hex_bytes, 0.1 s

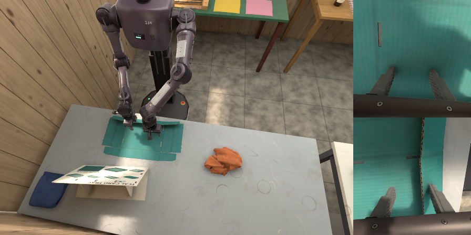R -334 1186 588, 0 100 1, 12 -1 99, 59. L -187 1216 527, 0 100 0, -99 0 12, 61. Base. Camera 1231, -2 88 47, 100 3 0

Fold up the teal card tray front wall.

80981A7BD800800800774800800800800800800720800800800
